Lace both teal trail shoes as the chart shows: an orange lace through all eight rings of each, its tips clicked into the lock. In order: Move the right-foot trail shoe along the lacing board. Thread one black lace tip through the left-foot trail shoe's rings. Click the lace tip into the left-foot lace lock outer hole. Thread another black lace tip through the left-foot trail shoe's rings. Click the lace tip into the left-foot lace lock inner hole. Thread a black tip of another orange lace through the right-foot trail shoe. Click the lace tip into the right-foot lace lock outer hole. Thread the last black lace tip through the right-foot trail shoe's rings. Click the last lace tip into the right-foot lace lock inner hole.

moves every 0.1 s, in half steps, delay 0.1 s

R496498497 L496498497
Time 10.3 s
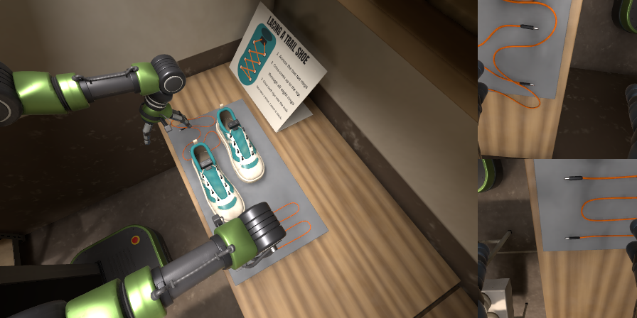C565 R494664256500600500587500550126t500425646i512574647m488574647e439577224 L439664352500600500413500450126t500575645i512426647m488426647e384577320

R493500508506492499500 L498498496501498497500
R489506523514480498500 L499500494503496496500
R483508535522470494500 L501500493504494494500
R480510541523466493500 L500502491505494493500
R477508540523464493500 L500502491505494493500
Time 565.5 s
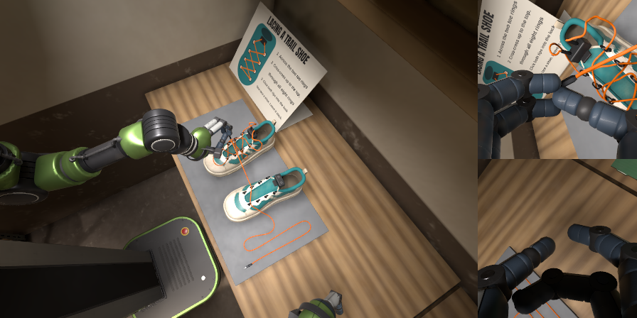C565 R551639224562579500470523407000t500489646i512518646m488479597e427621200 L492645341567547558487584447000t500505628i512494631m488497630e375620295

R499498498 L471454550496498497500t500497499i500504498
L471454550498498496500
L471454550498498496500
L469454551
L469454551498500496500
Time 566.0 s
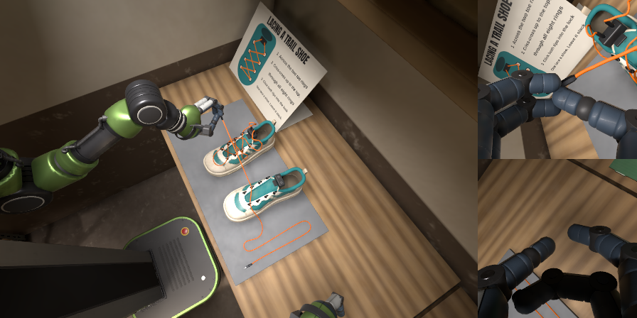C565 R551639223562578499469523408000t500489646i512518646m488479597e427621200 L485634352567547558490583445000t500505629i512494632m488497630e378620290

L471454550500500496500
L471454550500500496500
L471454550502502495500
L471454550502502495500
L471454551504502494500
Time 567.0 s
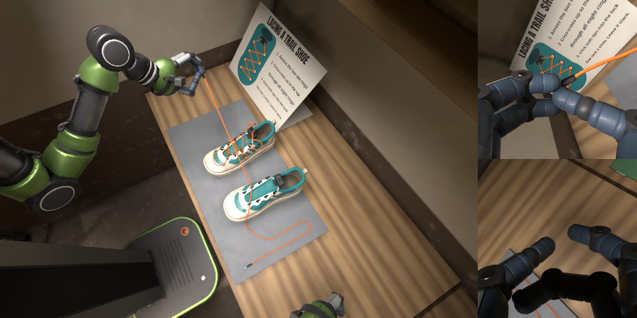C565 R551639223562578499469523408000t500489646i512518646m488479597e427621200 L473615374573539555493585448000t500505629i512494632m488497630e391622292

L475460541507508497500
L479468535507506497500
L485480520
L493490508502502499500
hold
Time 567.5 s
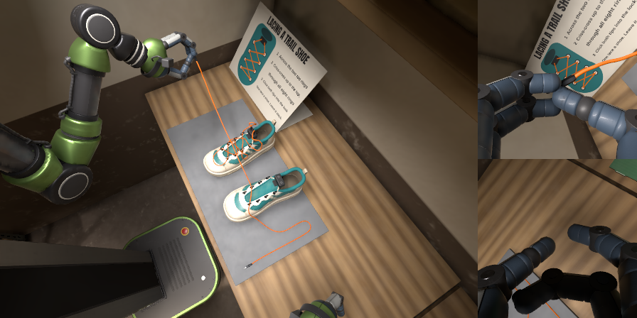C565 R551639223562578499469523408000t500489646i512518646m488479597e427621200 L470609380576536554493587452000t500505629i512494632m488497630e394622296

hold
hold
hold
L515482475500512491500
L533464453500526482500
L548448433501536475500
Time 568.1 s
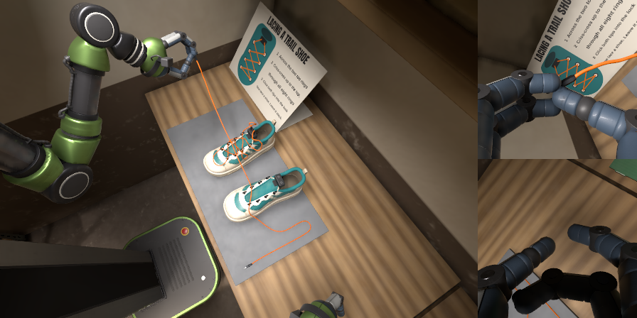C565 R551639223562578499469523408000t500489646i512518646m488479597e427621200 L472606377581533549493588452000t500505629i512494632m488497630e394622297

L550446429500538473500
L550446429500540473500t500496498
L549446432500540473500i500505497m500503499
L548448433500540473500t500495497
L547450431500540473500i500506496m500504498
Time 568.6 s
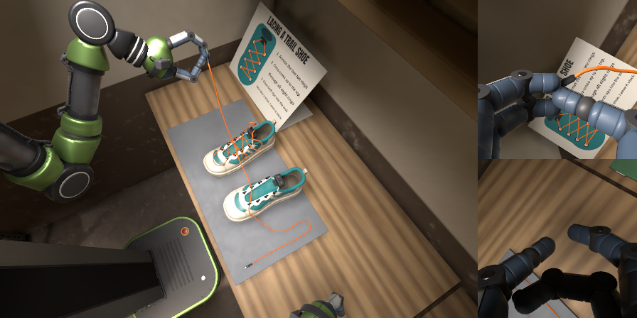C565 R551639223562578499469523408000t500489646i512518646m488479597e427621200 L483596364595518527497589454000t500504629i512494632m488497630e395622297

L545454427502538472500t500494496i500507496
L541456425507536472500
L541458420513532472500m500504498
L539458415518528469500
L537460411522526467500
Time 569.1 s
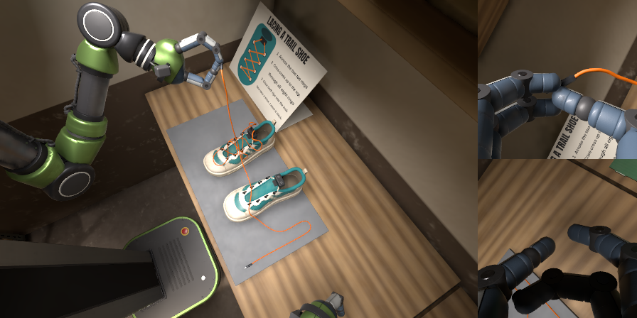C565 R551639223562578499469523408000t500489646i512518646m488479597e427621200 L494585345600495499504591460000t500504629i512494632m488498630e395622298

L535462407521526465500
L535464406521526465500
L535468401521526465500
L534472395525518468500
L532476387529510473500
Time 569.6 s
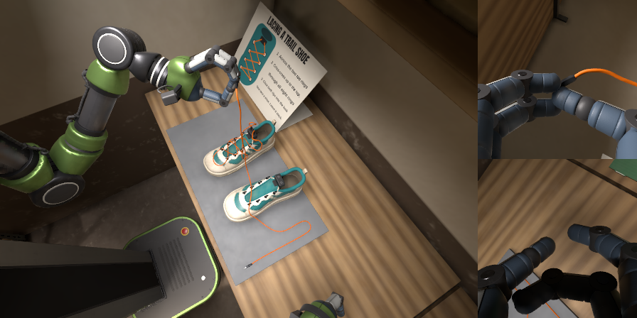C565 R551639223562578499469523408000t500489646i512518646m488479597e427621200 L501578327595474481519594471000t500504629i512494632m488498630e391622295

L530484377533502475500
L526490370535498476500
L523496369537498476500
L522500372536500474500
L521506377532500478500
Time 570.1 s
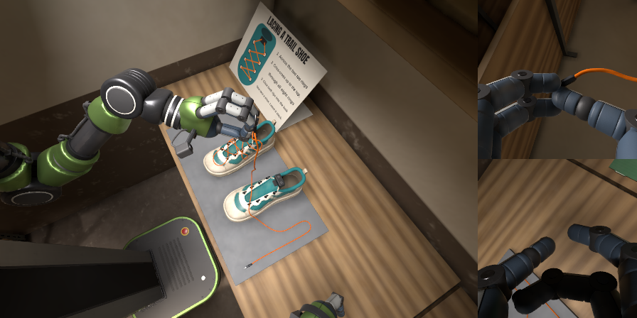C565 R551639223562578499469523408000t500489646i512518646m488479597e427621200 L508575298588462470538592497000t500504629i512494632m488498630e380621296

L519516382525500488500
L516526381512496506500
L515538379498490523500
L512546377486482531500
L509552380483472530500t500495497i500506496
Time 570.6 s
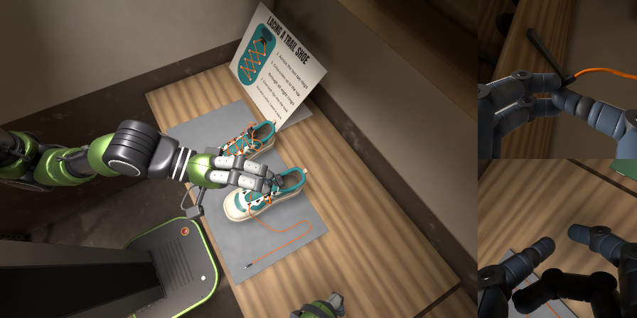C565 R551639223562578499469523408000t500489646i512518646m488479597e427621200 L513581272591469472533594505000t500504629i512494632m488498630e381621304

L506556397486466522500m500503498
R496500502500498500500 L503560414490464516500t500497498i500504497m500501499
R486510518496484502500 L504562438493482512500t500498499
R475522536495470504500 L504566458495504513500
R466530550494458505500 L506578480497526517500
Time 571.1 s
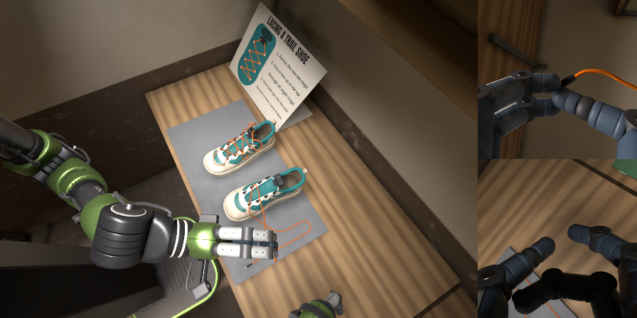C565 R549641226561579502476522405000t500489646i512518646m488479597e427621200 L515595255598480490520598502000t500504629i512494632m488497630e391622304

R464532555496454506500 L503592492495536518500
R464532555497452504500 L502610504489540519500m500502499
R466530554499452503500 L503620510484540517500
R465532552502452504500 L502626517477534513500
R465532552505452502500 L501624520474528510500
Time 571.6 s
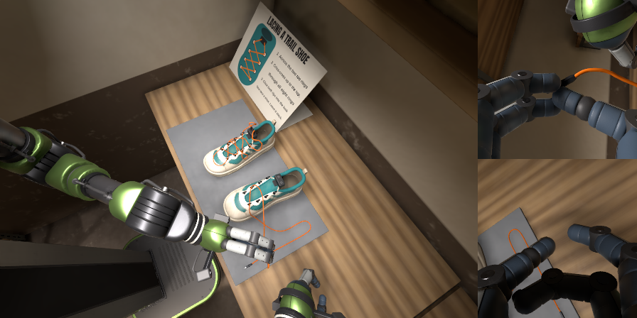C565 R542648238555581521509519402000t500489646i512518646m488479597e428621199 L516618254593490465507599490000t500505629i512494632m488497630e383621305

R465532552507452501500 L498622523470518508500
R466532550509454500500 L498616528469512506500
R466532550512454501500 L497612530470504503500
R469532551513454500500 L499610534470498501500
R469532551518454500500 L507608537471490500500
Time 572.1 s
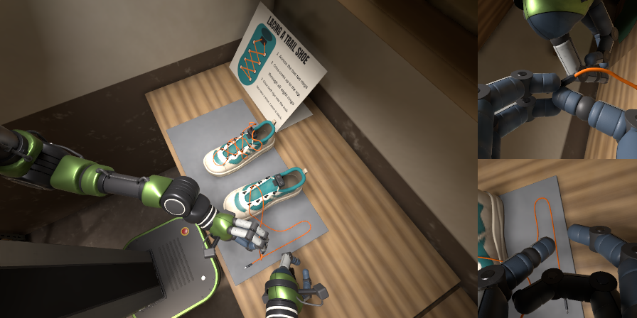C565 R535654248545579541538525411000t500489646i512518646m488479597e431621200 L516641259590486460501595470000t500505629i512494632m488497630e381621303

R468532549518456500500 L515602541472484498500
R470530548521458501500 L531590545477478498500t500496498i500505497m500503499
R472526549522458500500 L542576551480474496500
R481522547525462501500 L552558557487468495500t500495497i500506496m500504498
R486516545525464501500 L555542563488466494500
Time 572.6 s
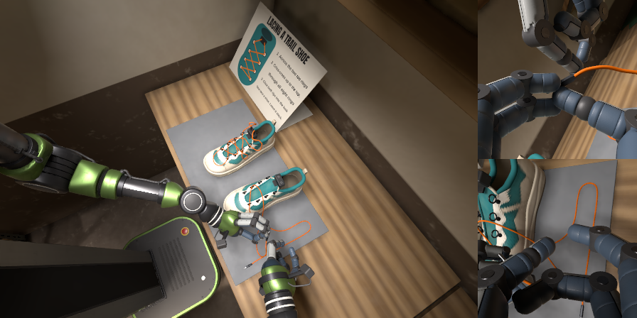C565 R529661259529571564563536432000t500489646i512518646m488479597e438622200 L522661269594478475509588454000t500504629i512494632m488497630e388622301

R492512544523468502500 L545526561493466495500t500494496i500507495m500504497
R494508543522470500500 L530512559494468496500
R495508545523470502500 L513500554496472497500t500495497i500506496m500503498
R496506542523472502500 L499490549496476497500t500496498
R497504530517482503500 L492488535499484498500t500498499i500504498m500501500
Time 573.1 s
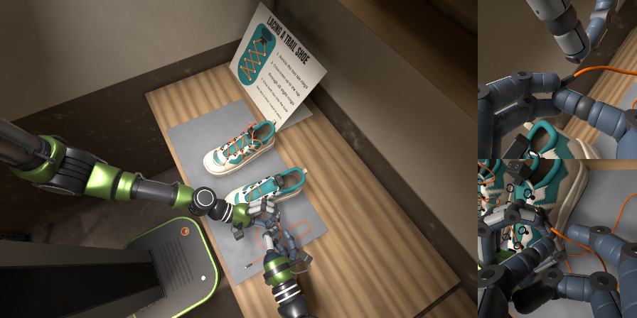C565 R527663269511559580576547455000t500489646i512518646m488479597e449622202 L530665282596474499523585453000t500504629i512494632m488498630e397622300

hold
hold
L497498499499498498500
hold
hold
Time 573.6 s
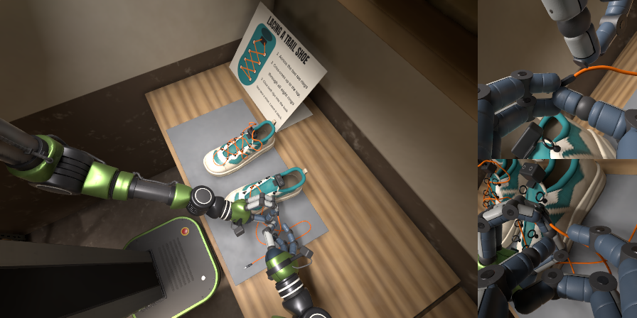C565 R527664272505554584578550463000t500489646i512518646m488479597e455622203 L529664286596473504526585454000t500505629i512494632m488497630e395622300

L500498500
hold
hold
R497496508498500505500
R496496520494502512500
R495494527493504517500
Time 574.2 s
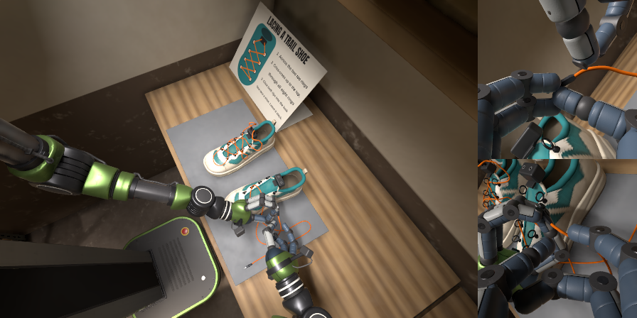C565 R527663273505555583577551462000t500489646i512518646m488479597e455622203 L529664285596473504526585454000t500505629i512494632m488497630e396622300

R494496529493506517500
R495502522495504513500
R498508514
R501510506
R504506503
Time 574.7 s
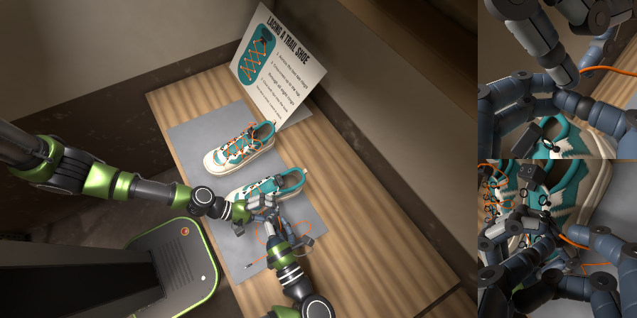C565 R526664278501559581571557458000t500489646i512518646m488479597e457622204 L529664286596473504526585454000t500505629i512494632m488497630e396622300

hold
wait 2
Rt500503499i500497501
Ri500497500
Ri500496500
Ri500495499
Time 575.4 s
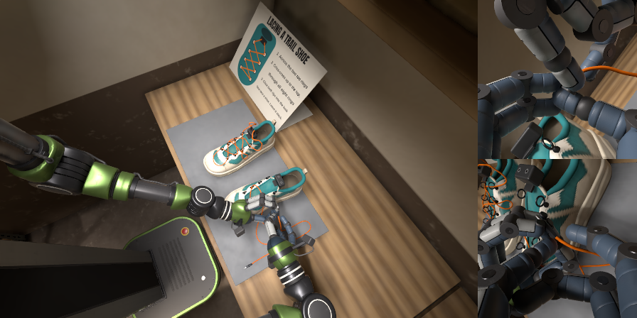C565 R527665278501559581571557458000t500492645i512515647m488479597e457622204 L529664286596473504526585454000t500505629i512494632m488497630e396622300

hold
Ri500495499
Ri500495499
hold
Ri500495499
Ri500495499
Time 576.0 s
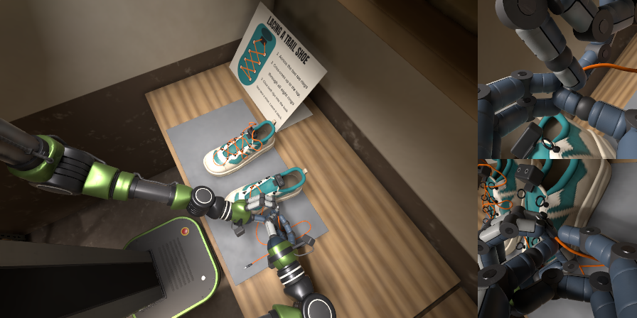C565 R527665278501559581571557458000t500492645i512509645m488479597e457622204 L529664286596473504526585454000t500505629i512494632m488497630e396622300

hold
hold
hold
Ri500495498 Lt500501500i500501498m500498500
Rt500501500i500494497 Lt500507500i500495498m500492500
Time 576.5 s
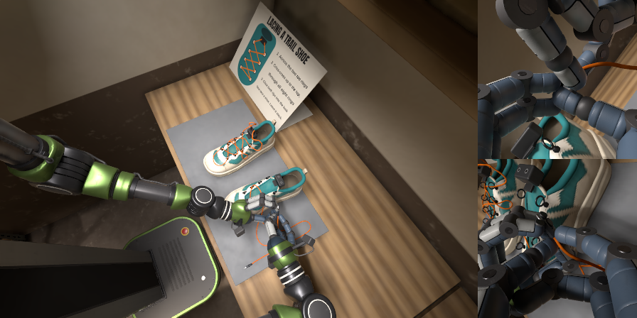C565 R527665278501559581571557458000t500492645i512506645m488479597e457622204 L529664286596473504526585454000t500505629i512494632m488497630e396622300

Ri500494497 Lt500511501i500491499m500490500
Rt500502500i500494497 Lt500511501m500490501
Rt500503499
Lt500502500m500496500
Rt500503498
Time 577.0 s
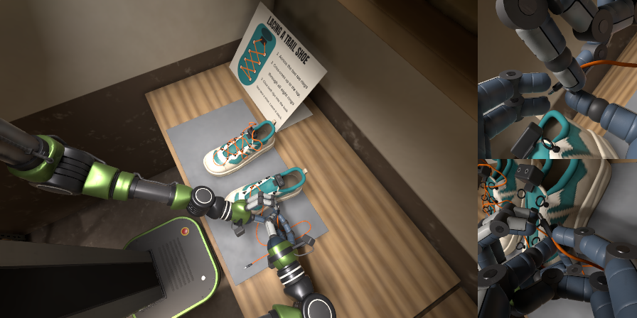C565 R527665278501559581571557458000t500492645i512504644m488479597e457622204 L529664286596473504526585454013t500516630i512486631m488486631e396622300

Rt500504498i500495498
hold
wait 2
L496498500
L492500502
L485500505
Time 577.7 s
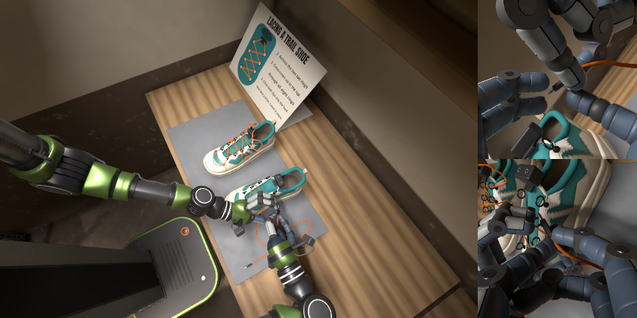C565 R527665278501559581571557458000t500492645i512504644m488479597e457622204 L529664286596473504526585454014t500516630i512485631m488484630e395622300

L481500507
L478500509
L479500512
L482498513
L487496511
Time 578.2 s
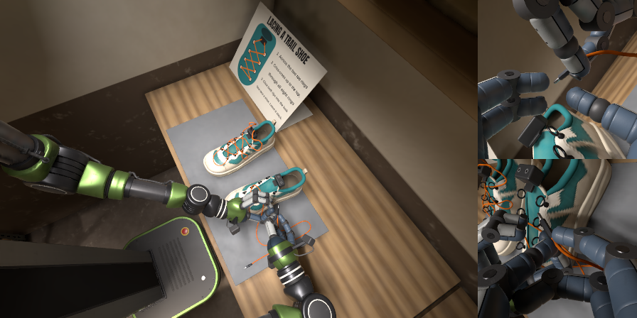C565 R527665278501559581571557458000t500492645i512504644m488479597e457622204 L525664287596473504526585454014t500516630i512485631m488484630e392622301

hold
L496498502
hold
hold
R498506501497498495500 L494496510487508502500
R496512502497496490500 L490494520477516507500
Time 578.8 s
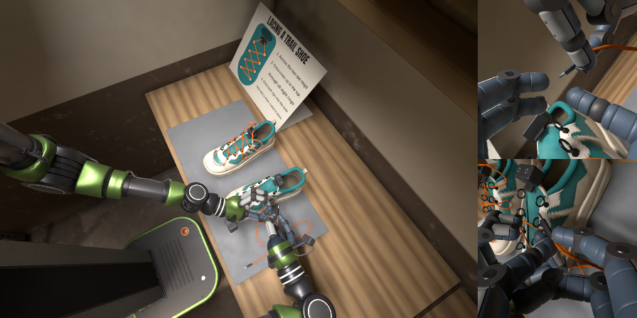C565 R527665278501559581571556458000t500492645i512504644m488479597e457622204 L524664288596473504526585454014t500516630i512485631m488484630e391622301

R495516503496496487500 L485494529468522513500
R492518502496494487500 L484494532467522520500
R492518502496494487500 L483494530470520525500
R493518503498494486500 L483494530475520532500
R495518503498494486500 L486496531480518536500
